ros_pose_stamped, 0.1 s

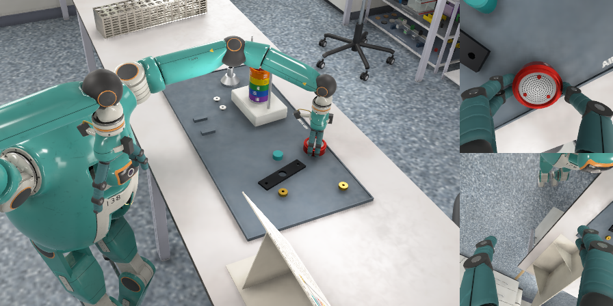R 319 -191 367, 0 0 -100, 1 100 0, 126, tips 0 -75 146, 12 74 147, -12 74 147. L 544 523 29, -1 0 -100, -22 98 1, 71, tips 0 47 146, 12 -41 147, -12 -41 147. Base. Camera 858 -775 1108, -33 68 -65, 89 45 1
right_pose: {position: {x: 0.3192, y: -0.1914, z: 0.3667}, orientation: {x: 0.003, y: 1.000, z: 0.000, w: 0.002}}
right_gripper: {position: 0.1261}
right_thumb: {thumb_x: 0.0000, thumb_y: -0.0749, thumb_z: 0.1456}
right_index: {index_x: 0.0115, index_y: 0.0736, index_z: 0.1467}
right_middle: {middle_x: -0.0115, middle_y: 0.0736, middle_z: 0.1467}
left_pose: {position: {x: 0.5439, y: 0.5228, z: 0.0287}, orientation: {x: 0.111, y: -0.994, z: -0.003, w: 0.003}}
left_gripper: {position: 0.0712}
left_thumb: {thumb_x: 0.0000, thumb_y: 0.0470, thumb_z: 0.1459}
left_index: {index_x: 0.0115, index_y: -0.0415, index_z: 0.1467}
left_middle: {middle_x: -0.0115, middle_y: -0.0411, middle_z: 0.1468}
base: {forward: 0.0000, left: 0.0000, turn_left: 0.000}

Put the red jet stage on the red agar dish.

right_pose: {position: {x: 0.3192, y: -0.1914, z: 0.3668}, orientation: {x: 0.003, y: 1.000, z: 0.000, w: 0.002}}
left_pose: {position: {x: 0.5379, y: 0.5233, z: 0.0457}, orientation: {x: 0.103, y: -0.995, z: -0.003, w: 0.003}}
left_gripper: {position: 0.0544}
left_thumb: {thumb_x: 0.0000, thumb_y: 0.0355, thumb_z: 0.1451}
left_index: {index_x: 0.0115, index_y: -0.0311, index_z: 0.1458}
left_middle: {middle_x: -0.0115, middle_y: -0.0307, middle_z: 0.1459}
base: {forward: -0.0001, left: 0.0001, turn_left: 0.000}
